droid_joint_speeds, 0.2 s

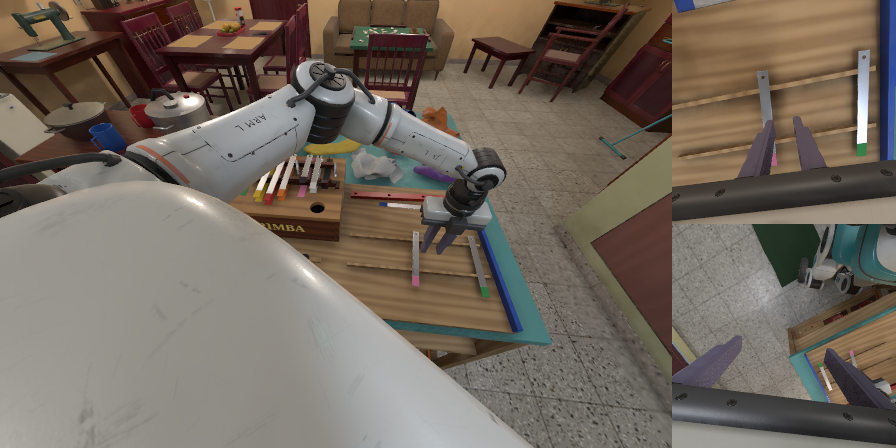R joints 5 136 27 104 -36 103 -151, 303 -320 496, 0 0 -100, 0 100 0, 128. L joints 90 12 -113 69 -81 69 88, 538 75 71, 1 0 -100, 55 -83 0, 29. Torso joints 379. Base. Head 42 52. Camera 126 50 581, 46 41 -78, 67 -74 0

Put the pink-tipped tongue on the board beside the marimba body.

[0.00, 0.00, 0.00, 0.00, 0.00, 0.00, -0.01, 0.00, -0.06, 0.33, -0.13, 0.56, -0.21, -0.23, 0.00, 0.78, 0.000, 0.000, 0.000, 0.00, 0.00, 0.00]
